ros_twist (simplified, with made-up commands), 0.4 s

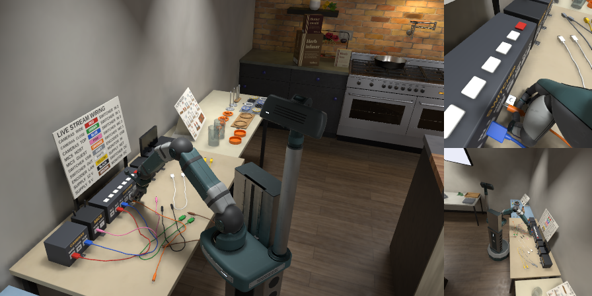R 219 -617 884, 62 -7 -78, -71 -48 -52, 1, tips 18 34 106, 20 55 108, 6 46 62. Base. Camera 752 862 2043, -53 -70 -48, -81 58 3

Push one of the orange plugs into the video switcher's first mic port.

twist: {linear: {x: 0.009, y: -0.010, z: 0.000}, angular: {x: 0.01, y: 0.00, z: 0.00}}
gripper: {position: 0.000}
thumb: {thumb_x: -0.001, thumb_y: 0.005, thumb_z: -0.003}
index: {index_x: -0.001, index_y: -0.005, index_z: -0.003}
middle: {middle_x: 0.000, middle_y: 0.000, middle_z: 0.000}
cmd_vel: {linear: {x: 0.000, y: 0.000}, angular: {z: 0.000}}
